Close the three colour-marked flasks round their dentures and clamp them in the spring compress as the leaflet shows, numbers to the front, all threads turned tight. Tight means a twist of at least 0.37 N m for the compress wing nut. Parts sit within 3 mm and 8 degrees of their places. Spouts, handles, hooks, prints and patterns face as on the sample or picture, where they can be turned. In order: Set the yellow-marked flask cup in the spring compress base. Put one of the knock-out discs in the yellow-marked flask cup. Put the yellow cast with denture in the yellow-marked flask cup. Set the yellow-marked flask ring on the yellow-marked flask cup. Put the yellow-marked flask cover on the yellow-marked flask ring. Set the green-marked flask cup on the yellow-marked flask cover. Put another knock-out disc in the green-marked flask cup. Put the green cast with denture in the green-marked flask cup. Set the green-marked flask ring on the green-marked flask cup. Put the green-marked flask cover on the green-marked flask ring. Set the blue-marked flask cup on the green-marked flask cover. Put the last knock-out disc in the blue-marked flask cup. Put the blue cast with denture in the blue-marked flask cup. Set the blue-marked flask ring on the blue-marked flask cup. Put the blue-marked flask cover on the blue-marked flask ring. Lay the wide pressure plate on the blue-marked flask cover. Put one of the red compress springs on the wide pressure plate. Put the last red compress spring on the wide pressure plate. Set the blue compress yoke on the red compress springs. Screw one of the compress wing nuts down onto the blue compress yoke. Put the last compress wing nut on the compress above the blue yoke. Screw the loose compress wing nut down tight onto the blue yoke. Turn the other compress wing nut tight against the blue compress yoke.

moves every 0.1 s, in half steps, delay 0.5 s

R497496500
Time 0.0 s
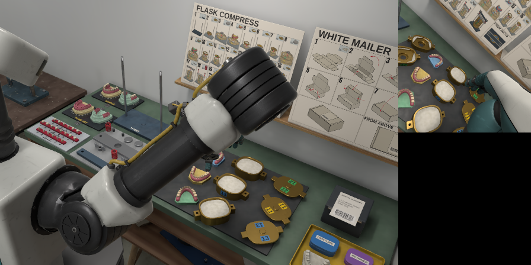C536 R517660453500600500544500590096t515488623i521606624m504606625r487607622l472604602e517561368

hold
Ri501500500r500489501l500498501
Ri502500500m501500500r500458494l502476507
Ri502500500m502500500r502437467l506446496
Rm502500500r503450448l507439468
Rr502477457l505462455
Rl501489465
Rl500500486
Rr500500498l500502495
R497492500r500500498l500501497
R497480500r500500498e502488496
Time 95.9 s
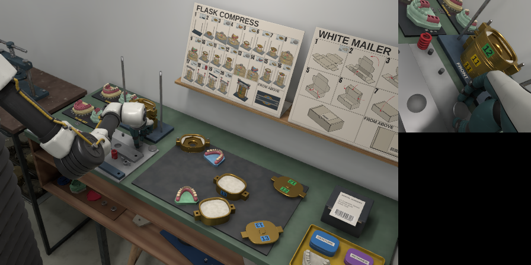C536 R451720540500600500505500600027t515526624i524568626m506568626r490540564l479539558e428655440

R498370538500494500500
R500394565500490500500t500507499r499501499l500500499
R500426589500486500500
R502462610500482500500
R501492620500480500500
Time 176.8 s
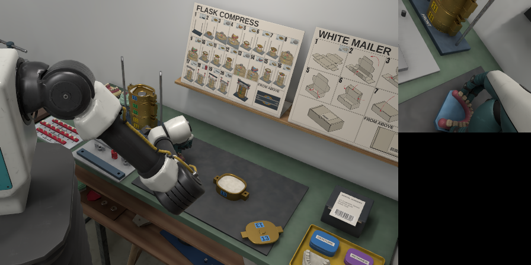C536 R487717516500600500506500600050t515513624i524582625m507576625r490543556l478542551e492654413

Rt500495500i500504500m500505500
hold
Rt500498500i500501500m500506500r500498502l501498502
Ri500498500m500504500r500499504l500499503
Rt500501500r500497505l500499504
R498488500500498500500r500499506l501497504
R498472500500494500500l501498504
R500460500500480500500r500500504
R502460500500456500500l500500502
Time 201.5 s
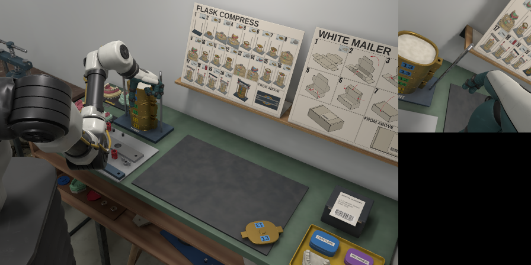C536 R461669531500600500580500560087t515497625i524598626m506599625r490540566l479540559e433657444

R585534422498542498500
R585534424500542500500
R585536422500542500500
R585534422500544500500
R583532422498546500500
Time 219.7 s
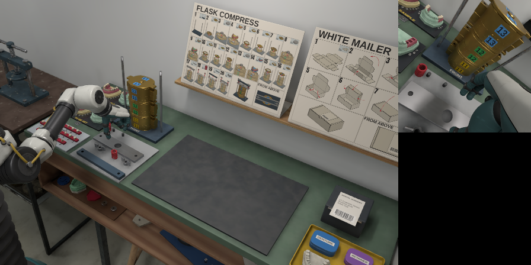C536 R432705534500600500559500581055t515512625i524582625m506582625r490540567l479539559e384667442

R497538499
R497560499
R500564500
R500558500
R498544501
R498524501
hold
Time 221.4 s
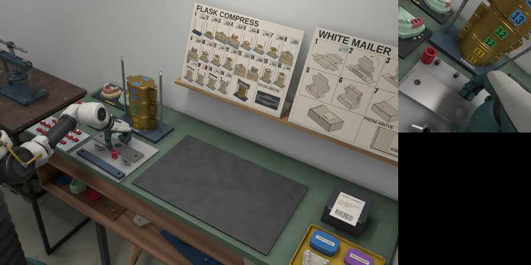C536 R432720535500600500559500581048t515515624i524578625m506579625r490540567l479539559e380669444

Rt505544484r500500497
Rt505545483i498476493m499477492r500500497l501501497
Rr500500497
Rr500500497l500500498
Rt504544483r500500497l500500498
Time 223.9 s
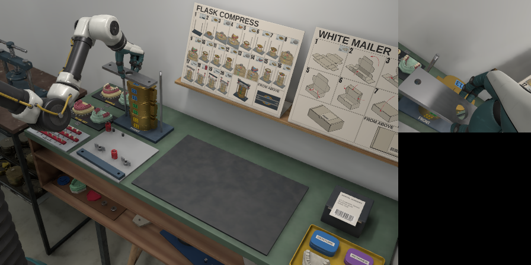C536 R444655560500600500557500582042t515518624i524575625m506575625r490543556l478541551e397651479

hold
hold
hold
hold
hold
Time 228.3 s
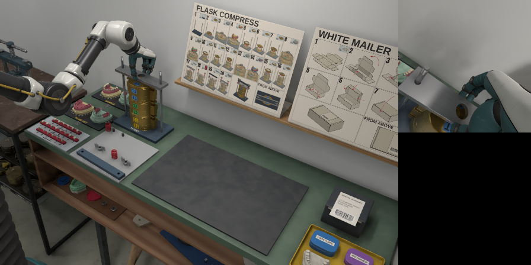C536 R451667572500600500556501583042t515518624i524575625m506575625r490543556l478541551e395645490

hold
hold
R496492498t503537488i497480495m499482493
R496494498t501515498i499492499m499493498
Rt500499500i500501500m500501500
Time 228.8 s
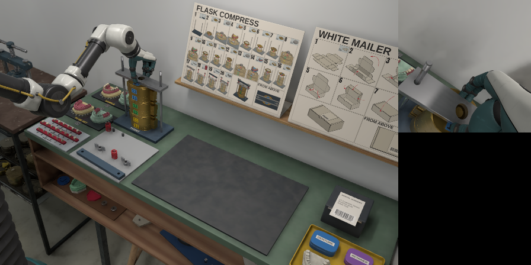C536 R451670572500600500556500583042t515518625i524575626m507575625r490543556l478541551e395646489

Rt500497500i501503500m500503500
Rt500496500i500505500m501505500
Rt500492499i500508499m500508499r500499502l500499501
Rt500495500i500506500m499506500r500498506l500498505
Rt500499500i500501500m499501500r500499504l500499504
Rt500502500r500497504l501499506
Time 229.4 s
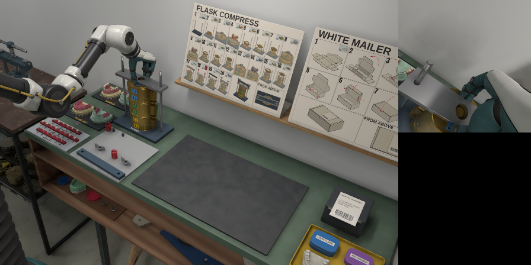C536 R451670572500600500556500583046t515516625i524576626m507576626r490543556l478541551e395646489

Rr500498504
R496492498l501499504
R493472497t500501500l500500502
R488454491r500500502
R464456479r500501501
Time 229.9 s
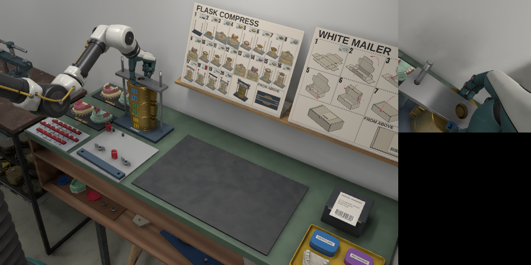C536 R451670572500600500556500583058t515510624i524583626m507583625r490541560l478540555e395646489

R435474464t500506500i500494500m500494500r500501502
R401494452500498500500t500512500i500488500m500488500r500501501
R384506446t500512500i500488500m500488500
R382536454t500504499i500497499m500498499
R396568471500498500500t501517496i499491498m499492497r500500498l501500498
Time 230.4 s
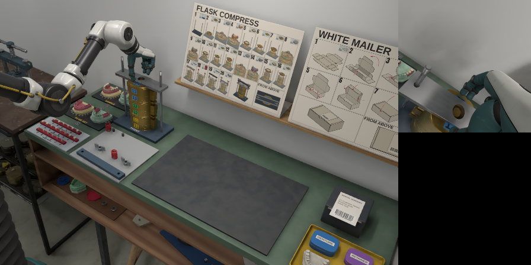C536 R450665571500600500556500583055t515512624i524582626m507582625r490539565l478539559e395645489

R421596489t500502499i500497499m500497499r499500500l501500500
R448606498498498501500t501516496i499489498m500490498r500500498l500500499
R470622501498498501500t499494502i500503501m500503502r500500501l500500501
R487630501t501509498i500496499m500496499r500500499l500500499
R495618499t499491503i501505502m500504502r500500501l500500501
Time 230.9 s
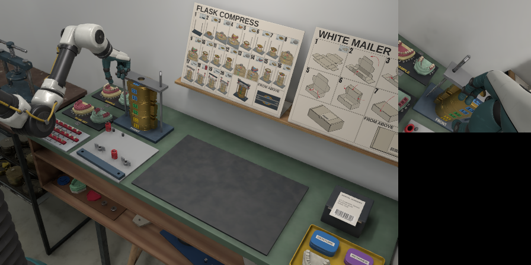C536 R428667561500600501556499583033t515523624i524571625m507571625r490540566l478539559e385658480

R497592499r500500501
R497550499t499492502i500504501
hold
R497500499
hold
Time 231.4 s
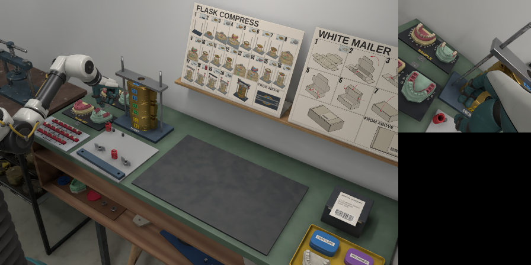C536 R419695561500600500554500584016t516534622i523564624m506565624r490540565l479539558e371666472

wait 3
R500496500
hold
hold
R497496499
hold
hold
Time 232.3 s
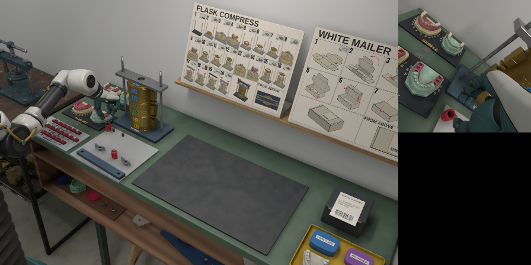C536 R419705561500600500554500584027t515526624i523568625m506568626r490540566l478539559e369667470

R497512499
R497528499
R497546499
R497550499
R497544499
R497530499t500505500i500495500m500495500
R498514501
R497506499t500505500i500495500m500494500
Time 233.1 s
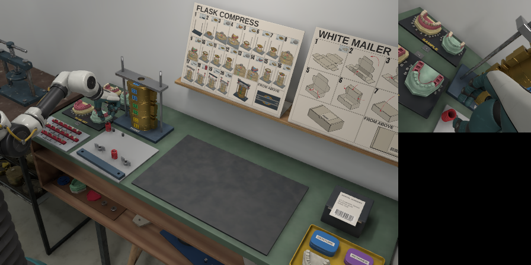C536 R419707561500600500554500584027t515526624i523568625m506568626r490540566l478539559e369667470

Rt500504500i500495500m500494500
Rt500504500i500495500m500494500
Rt500499500i500495500m500500499
Rt501505498i500499499m500498498
Rt501510497i499498499m500496498r500500498l501500498
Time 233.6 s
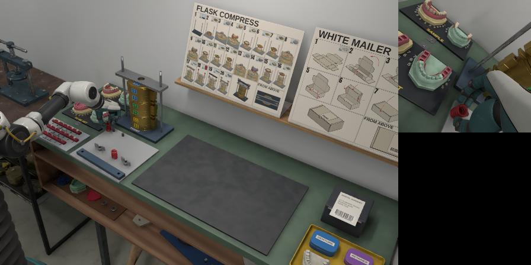C536 R419716561500600500554500584020t515529624i523564625m506564626r490540566l478539559e368668470

Rr500500497
R500496500i499497499l501501497
Rr500500497
Rr500500497l501500498
Ri500496499r500500497l500500498
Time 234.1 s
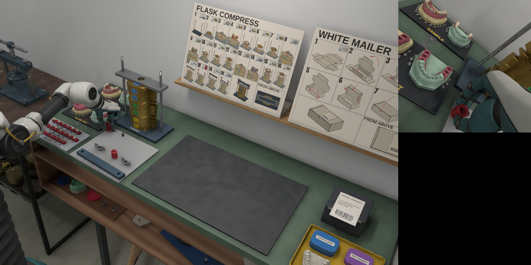C536 R419717561500600500554500584016t515530625i524560626m506561625r490540566l478539559e368668470

hold
Rr500500497l500500498
hold
Rr500501498l500501498
hold
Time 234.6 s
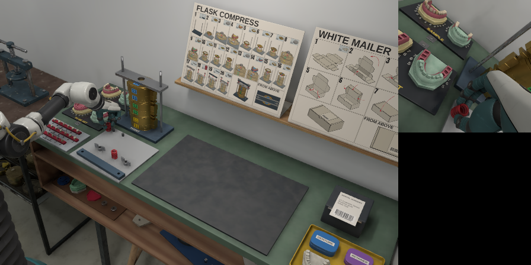C536 R419717561500600500554500584014t515532624i523561625m507561626r490540561l479540556e368668470

R499488498
R499470498r500501499l500501499
R500438500
R498404501
R500376504r499501499
R501362509
R505362516r500501499
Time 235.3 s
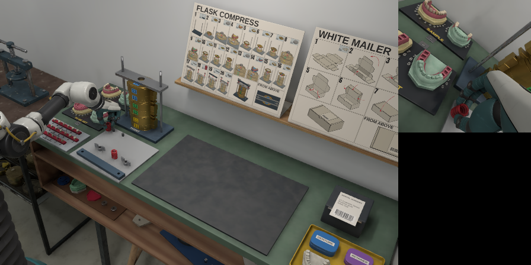C536 R419716561500600500554500584014t515532624i524561625m507561626r490541558l478541552e368668470

R507362524t501510497i499495498m499495497r500501499
R511364531
R516364535500502500500m500495498
R521368539t500507498i499497499m500496499
R526372547
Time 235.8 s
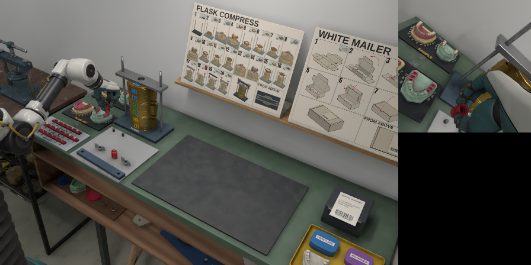C536 R419692562500600500554500584014t515532624i524561625m507561626r490542557l478542552e370666472

R531384556
R539402565500502500500
R537436562
R531472552
R519498533t500509498i499496499
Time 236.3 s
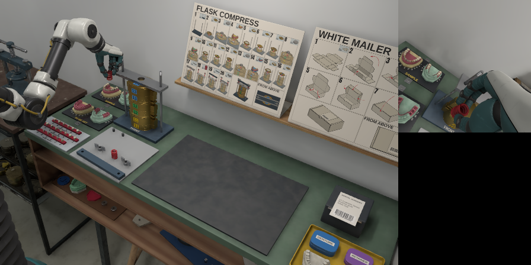C536 R424661570500600500555500583014t515532624i524560625m506561625r490543556l478542551e377656488

Rt500510497m500495498
Rt500508498m500496499
hold
Rt500507499
Rt500507498m500496498
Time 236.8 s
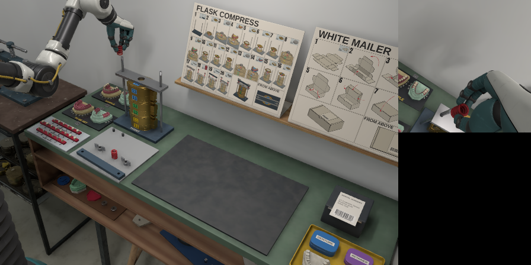C536 R432646583499600500556501583014t515532624i524560625m506560625r490543556l478542551e383638504

hold
R495498499
hold
hold
hold
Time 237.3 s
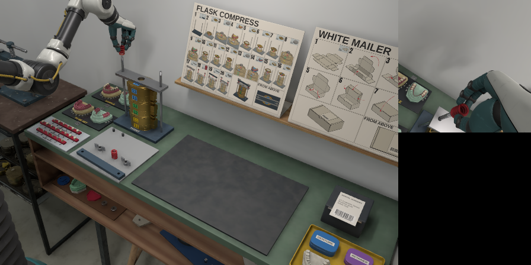C536 R433646585500600500556500583014t515532624i523561625m506561626r490543556l478542551e384637505

hold
R496500498
R496506498
R496510498
R497510499
R497508499
R497508499
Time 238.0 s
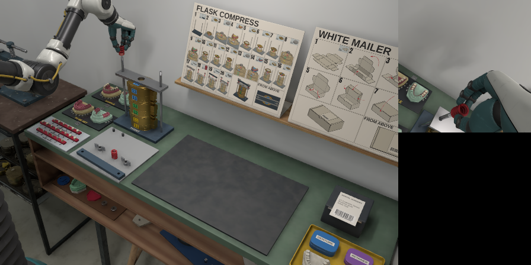C536 R433646585500600500556500583014t515532624i523560625m506560625r490543556l478542551e383637505

R496508498
R496510498
R496510498
R497510499
R497510499
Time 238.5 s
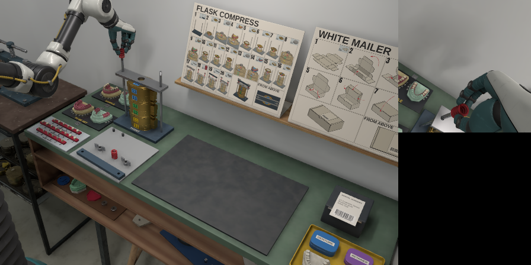C536 R433649585500600500556500583014t515532624i523560625m506560625r490543556l478542551e383638504

R497510499
R497508499
R496508498
R496508498
R496510498
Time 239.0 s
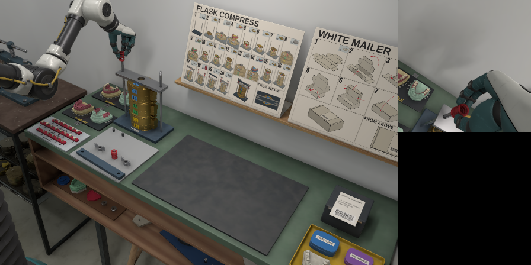C536 R432652585500600500556500583014t515532624i523560625m506560625r490543556l478542551e383640503

R497510499
R497510499
R497508499
R496508498t499507498
R498508497
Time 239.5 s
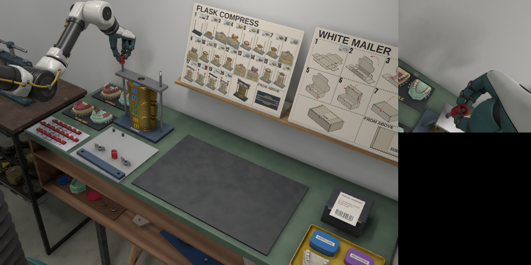C536 R432655585500600500556500583014t515532624i523560625m506560625r490543556l478542551e382641502

R498510497
R499510498
R497510499
R497508499
R496510498
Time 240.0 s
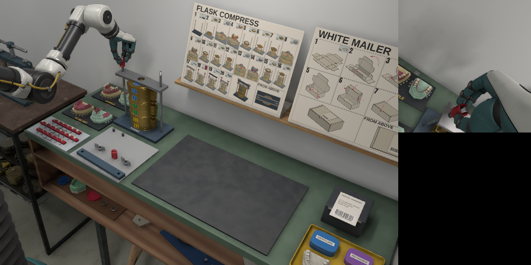C536 R432659585500600500556500583014t515532624i523560625m506560625r490543556l478542551e382642502

R496510498
R497508499
R497504499
hold
hold
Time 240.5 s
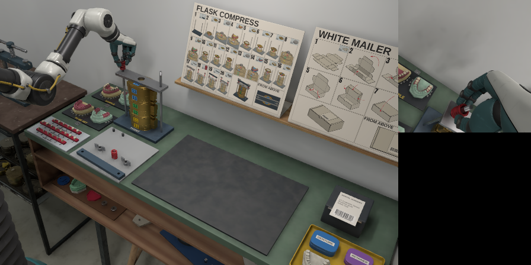C536 R433662585500600500556500583014t514532624i523560625m506561625r490543556l478542551e382643501

hold
Rt500504499i500498499m500498499
Rt500501500i500499500m500499500
R496494498t500498500i500502500m500502500
Rt500496500i500504500m500504500
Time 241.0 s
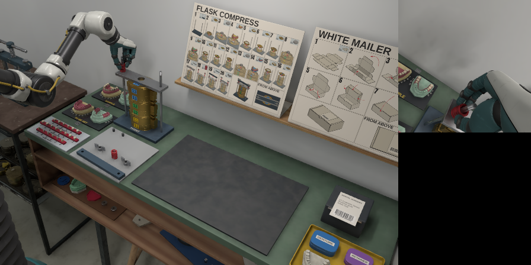C536 R432664585500600500556500583014t514531624i523560625m506560625r490543556l478542551e381644500

Rt500495500i500507500m500507500r500499502l500499501
R497496499i500506500m500506500r500500504l500498504
Rt501498500r500499503l500499504
R497480499i500501500m500501500r500498506l500500503
R496452498l500500503
R493426492r500499505
